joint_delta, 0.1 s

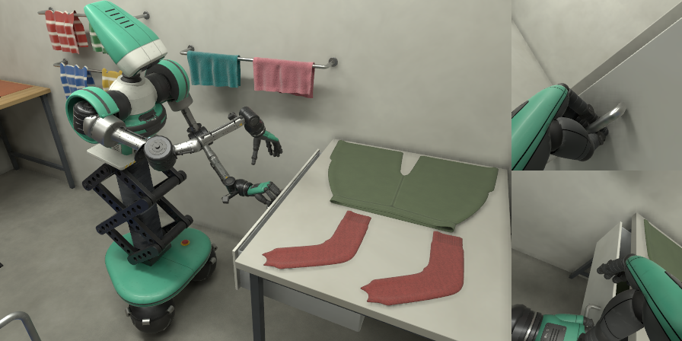R joints 81 0 -61 66 70 -75 -22, 552 142 262, -2 -9 -100, 21 97 -9, 96, tips 15 -12 123, 21 106 124, 4 106 125, -13 107 122, -28 104 102. L joints 26 13 -40 76 -91 -37 113, 646 78 101, 83 -1 -56, -56 0 -83, 0, tips 13 -42 122, 21 -46 124, 4 -42 121, -11 -42 119, -27 -49 109. Torso joints 181. Base. Camera 1174 -1045 976, -42 76 -50, 88 47 -4

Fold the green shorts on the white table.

R500499500496501501498500t500500500i500500500r500500500l500500500 L542483504450502512512500t508462477i498520489m501504497r500500500l500500500 B500500500
